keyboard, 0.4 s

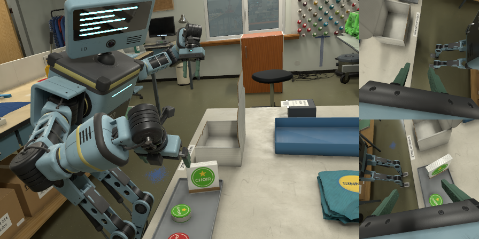R -84 403 731, 10 79 60, 96 8 -26, 110. L 15 316 1360, -15 86 -48, -94 2 33, 46. Base. Camera 1412, -4 36 93, 99 12 0

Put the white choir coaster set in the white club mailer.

R> d73 f25 w12 i5 q13 l4 L> a1 r1 w4 q1
